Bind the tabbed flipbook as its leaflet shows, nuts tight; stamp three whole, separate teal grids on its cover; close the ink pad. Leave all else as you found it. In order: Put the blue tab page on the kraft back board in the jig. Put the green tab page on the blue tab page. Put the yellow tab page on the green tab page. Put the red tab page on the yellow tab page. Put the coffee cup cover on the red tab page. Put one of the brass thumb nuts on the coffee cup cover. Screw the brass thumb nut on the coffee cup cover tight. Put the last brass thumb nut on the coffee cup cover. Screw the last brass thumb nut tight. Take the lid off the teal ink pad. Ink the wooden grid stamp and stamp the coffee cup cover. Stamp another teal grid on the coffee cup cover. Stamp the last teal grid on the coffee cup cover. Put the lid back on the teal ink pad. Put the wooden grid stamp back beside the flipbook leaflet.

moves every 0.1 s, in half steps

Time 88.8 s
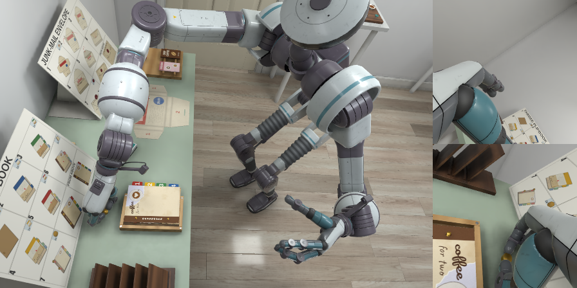C554 R449743349500600500453500412004t524540633i527574635m509555581e469660484 L578685326405492531530513595119t521513652i530370654m506370654e692775395

R500496500
R500486500t500502499i500498500
R500470500m500500502
R507454499500504500500
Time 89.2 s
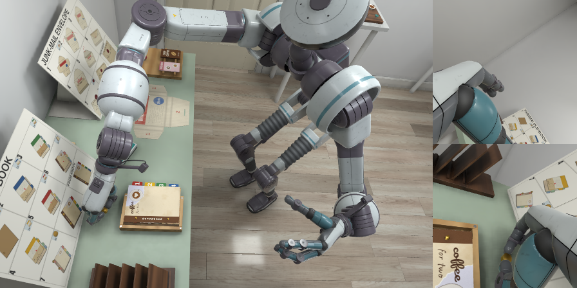C554 R449740349500600500452500412005t524540633i527574636m509555582e469658484 L577685326405492531530513595119t521513652i530370654m506370654e692775395

R518446499500508500500m500500503
R540456498500518500500
R561472495500528500500
R578486493500536500500
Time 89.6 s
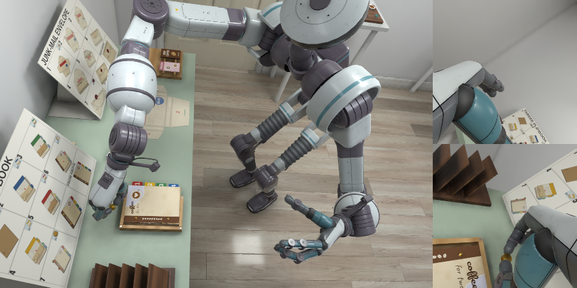C554 R458732348500600499440500420005t524540633i527574636m509555584e470652484 L577685326405492531530513595119t521513652i530370654m506370654e692775395

R582492491500538500500
R568496494503532500500e518470464
R547496497503522500500t500503499i500496498
R524498499i501496498m500500499
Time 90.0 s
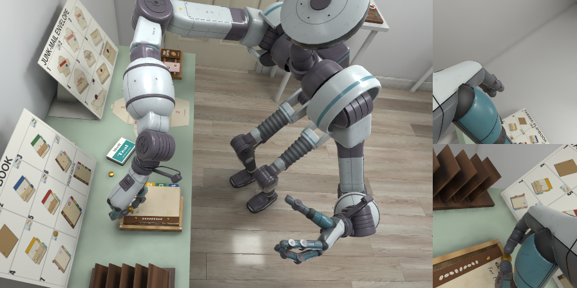C554 R471731348500600500425500433004t524540633i527573635m509555585e473646477 L578685326405492531530513595119t521513652i530370654m506370654e692774395

R508502500t501504499m500500498
Rt500503499
R500500500500500500500i500497499m500499500
Rm500500501
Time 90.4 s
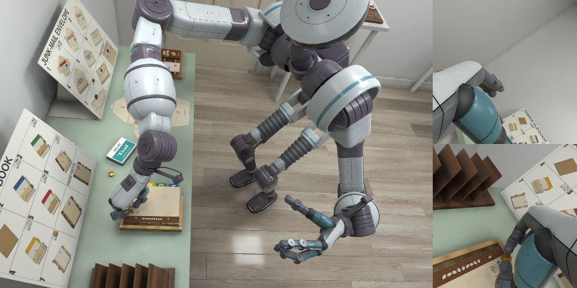C554 R471731348500600500425500434004t524540633i527573635m509554583e473646477 L577685326405492531530513595119t521513652i530370654m506370654e692774395

Rm500500502
R501500499
R504502493
R507504490
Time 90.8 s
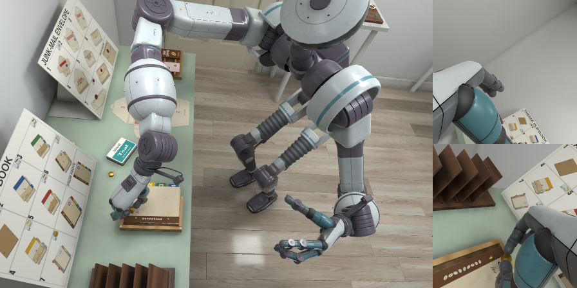C554 R472731347500600500425500434004t524540633i527573636m509555585e473646476 L577685326405492531530513595119t521513652i530370654m506370654e692774395

R509506492
R507504493
R507504493
R507504490
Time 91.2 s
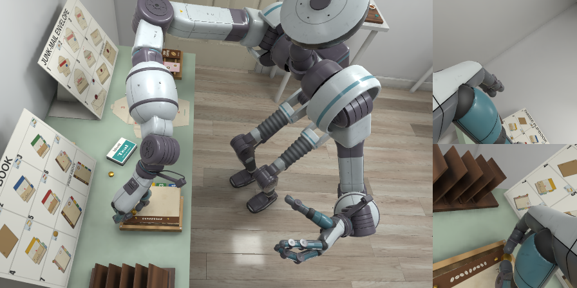C554 R473732345500600500425500434004t524540633i527573636m509555585e474647474 L578685326405492531530513595119t521513652i530370654m506370654e692774395

R507504490500502500500
R507504490
R506504492
R507506493
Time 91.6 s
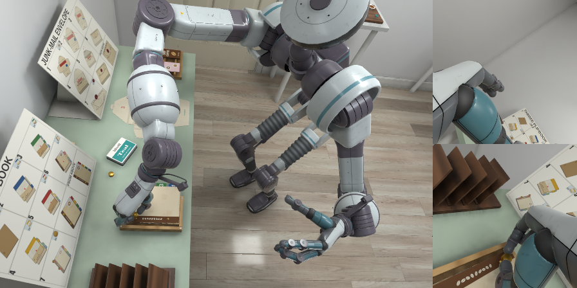C554 R475733343500600500425500434004t524540633i527573636m509555585e474647472 L578685326405492531530513595119t521513652i530370654m506370654e692774395

R504506496
R503508497
R500508500
R500506500
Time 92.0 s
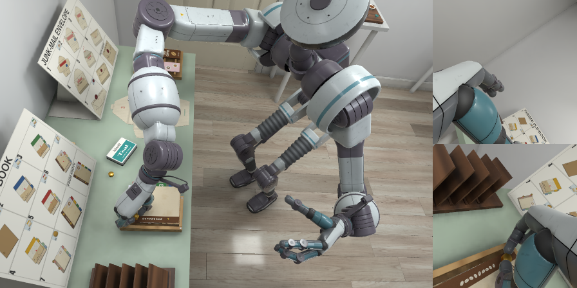C554 R475735343500600500425500434004t524540633i527573636m509555585e475648471 L578685326405492531530513595119t521513652i530370654m506370654e692774395

R500504500
R500504500
R500504500
R500504500
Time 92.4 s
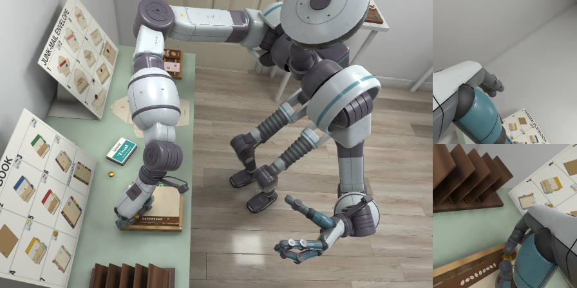C554 R475735343500600500425500434004t524540633i527573636m509555585e475649471 L578685326405492531530513595119t521513652i530370654m506370654e692774395

R500504500
R500506500
hold
R500500500
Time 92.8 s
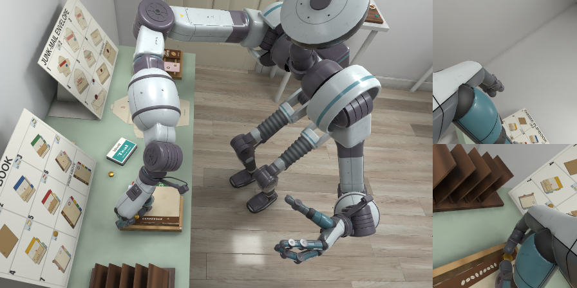C554 R475736343500600500425500434004t524540633i527573635m509555585e475649471 L578685326405492531530513595119t521513652i530370654m506370654e692774395

hold
hold
hold
hold
hold
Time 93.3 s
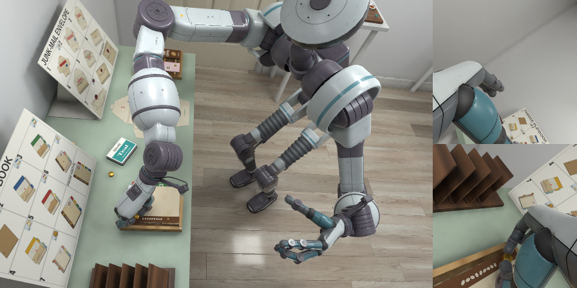C554 R475736343500600500425500434004t524540633i527573636m509555585e475649471 L578685326405492531530513595119t521513652i530370654m506370654e692774395

R499500501
R497502500
R496502498
R496502498
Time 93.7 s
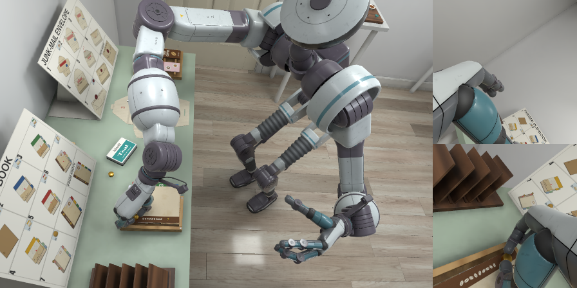C554 R475736343500600500425500434004t524540633i527573636m509555585e474649471 L578685326405492531530513595119t521513652i530370654m506370654e692774395

hold
R497500500
R500502500
R500504500
hold
